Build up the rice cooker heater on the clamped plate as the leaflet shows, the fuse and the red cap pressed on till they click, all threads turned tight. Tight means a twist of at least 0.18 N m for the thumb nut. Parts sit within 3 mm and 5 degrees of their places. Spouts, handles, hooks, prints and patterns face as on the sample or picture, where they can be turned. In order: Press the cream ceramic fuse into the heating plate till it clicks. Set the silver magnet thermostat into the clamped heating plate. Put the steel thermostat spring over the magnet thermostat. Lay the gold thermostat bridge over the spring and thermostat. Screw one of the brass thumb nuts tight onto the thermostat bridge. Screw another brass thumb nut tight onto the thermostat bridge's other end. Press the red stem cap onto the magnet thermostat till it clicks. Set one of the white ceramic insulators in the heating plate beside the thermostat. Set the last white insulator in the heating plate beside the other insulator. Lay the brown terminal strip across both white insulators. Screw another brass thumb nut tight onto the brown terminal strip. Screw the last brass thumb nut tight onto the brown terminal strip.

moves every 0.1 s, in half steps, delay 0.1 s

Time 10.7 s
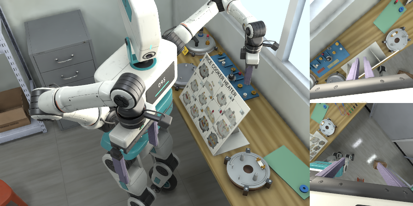C546 R479695376499600500445499416128e419663404 L590763524500600499485499401017e565704595

L515540599503488499500
L511538600503488499500
L510538601502488501500
L508538601502488501500e444578544
L506538602502488501500e438564537
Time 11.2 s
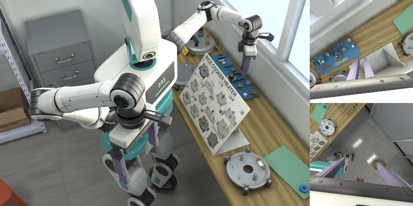C546 R479695376499600500445499416128e419663404 L594774552500600499496499400017e551728610

L503538603503488499500e433548533
L502538601503488499500e432530531
L500538602502488501500e430510530
L496538600502488501500e431498526
L496538600503488499500e432492522
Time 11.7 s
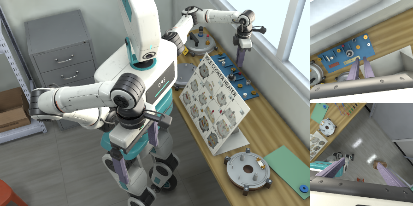C546 R479695376499600500445499416128e419663404 L593785580499600499507499400017e532736619

L494538600501488498500e439496516
L491540601501490498500
L490542598502490501500
L486544597502488501500
L485546595501488498500e465512502
